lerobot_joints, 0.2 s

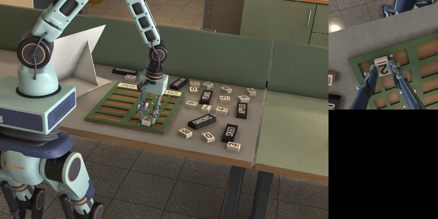R joints 68 33 7 121 9 30 -70, 244 -330 47, 10 12 -99, 0 99 12, 31. Torso joints 384. Base. Camera -1235 -748 850, 87 21 -45, 26 -96 6
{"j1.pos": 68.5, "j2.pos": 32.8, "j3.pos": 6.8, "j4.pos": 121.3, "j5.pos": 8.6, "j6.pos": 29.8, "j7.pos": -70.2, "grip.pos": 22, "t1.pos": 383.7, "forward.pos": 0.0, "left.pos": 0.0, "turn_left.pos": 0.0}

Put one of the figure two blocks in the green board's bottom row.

{"j1.pos": 70.6, "j2.pos": 31.7, "j3.pos": 8.6, "j4.pos": 124.6, "j5.pos": 9.9, "j6.pos": 24.2, "j7.pos": -72.5, "grip.pos": 0, "t1.pos": 383.7, "forward.pos": -0.2, "left.pos": -0.1, "turn_left.pos": 0.0}
